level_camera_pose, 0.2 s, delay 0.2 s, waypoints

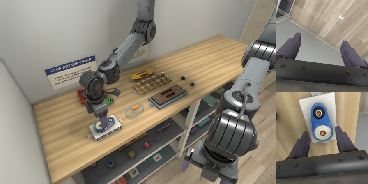R -170 559 452, 0 100 0, 57 0 -82, 61. L 183 482 184, 0 100 0, 86 0 -50, 94. Base. Camera 635, -1 66 75, 100 1 0
R458640363500600500557500418061 L546620296500600500586500450094 B500500500

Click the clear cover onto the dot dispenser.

R476634376500600500556500417040
